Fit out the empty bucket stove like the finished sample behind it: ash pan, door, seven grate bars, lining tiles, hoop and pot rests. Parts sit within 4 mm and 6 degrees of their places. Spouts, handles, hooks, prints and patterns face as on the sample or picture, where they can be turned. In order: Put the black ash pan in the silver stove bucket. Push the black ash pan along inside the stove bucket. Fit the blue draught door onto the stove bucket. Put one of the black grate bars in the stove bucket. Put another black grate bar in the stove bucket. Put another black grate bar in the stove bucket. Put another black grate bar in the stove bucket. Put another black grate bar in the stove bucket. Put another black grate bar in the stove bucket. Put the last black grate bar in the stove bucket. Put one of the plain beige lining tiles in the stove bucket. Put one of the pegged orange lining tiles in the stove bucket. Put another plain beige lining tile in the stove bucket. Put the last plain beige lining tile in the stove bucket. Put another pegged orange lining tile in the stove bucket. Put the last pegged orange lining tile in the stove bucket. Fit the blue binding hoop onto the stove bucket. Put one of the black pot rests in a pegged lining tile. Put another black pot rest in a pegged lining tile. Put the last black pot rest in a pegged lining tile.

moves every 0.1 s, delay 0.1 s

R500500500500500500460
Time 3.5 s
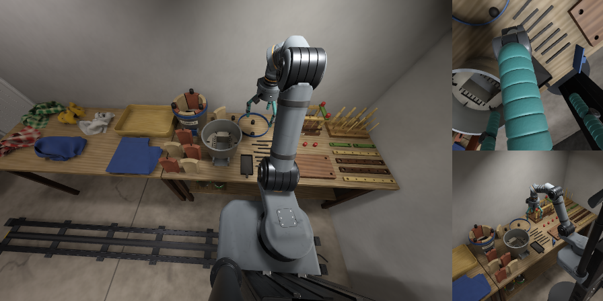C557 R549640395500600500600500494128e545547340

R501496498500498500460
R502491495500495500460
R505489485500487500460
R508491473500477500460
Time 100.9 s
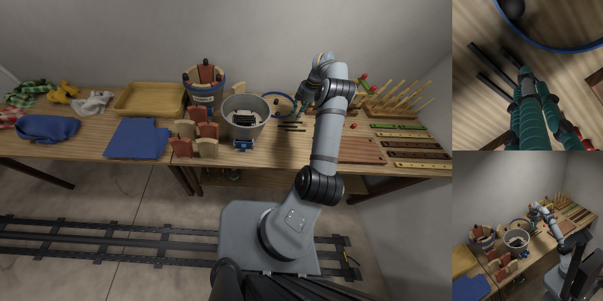C557 R603655410501600499502501600025e588574354

hold
hold
hold
R500509501
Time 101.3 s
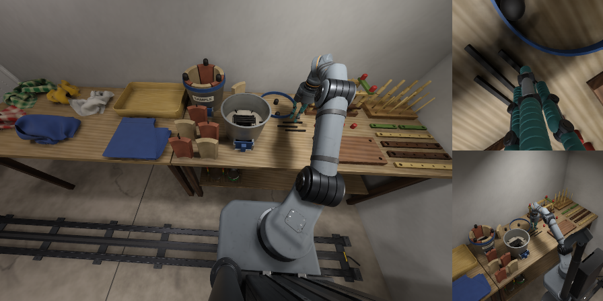C557 R603656411501600500502500600025e588575354

R500517501
R499517501
R499511500
R500505500
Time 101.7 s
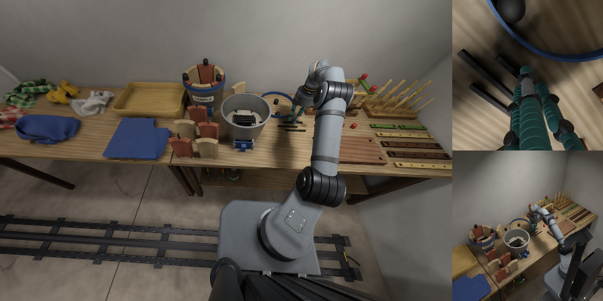C557 R602662411501600500502500600025e588577355

hold
hold
R500500500500500500475
hold
hold
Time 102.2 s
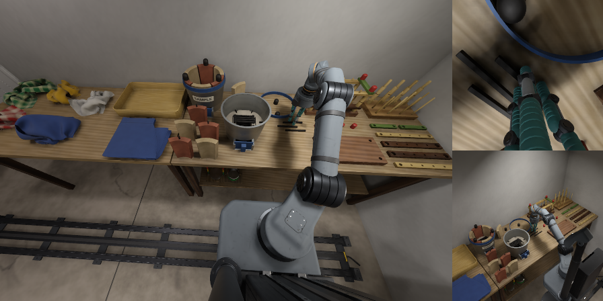C557 R603662411501600500502500600023e588577355

hold
hold
hold
hold
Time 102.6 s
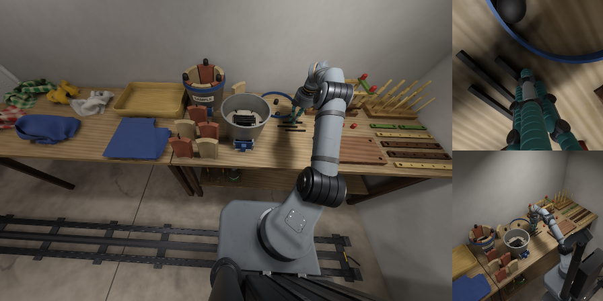C557 R602662411501600500502500600016e588577355

R500496501
R500491500
R500485500
R500484500
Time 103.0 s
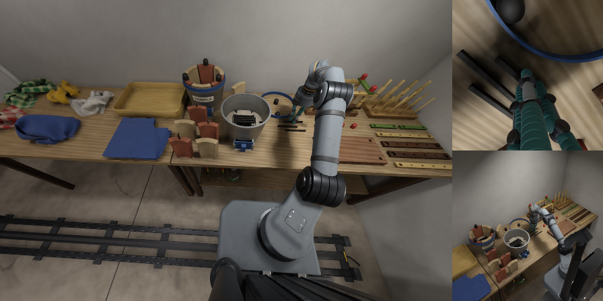C557 R603660411501600500502500600016e588576355

R500489500
hold
hold
hold
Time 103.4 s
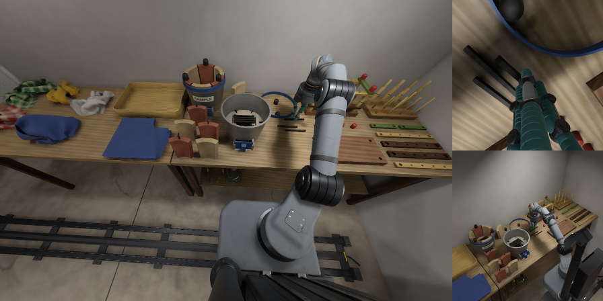C557 R603656411501600500502500600016e588575355

R499493500
R499483500
R497469499
R494458497
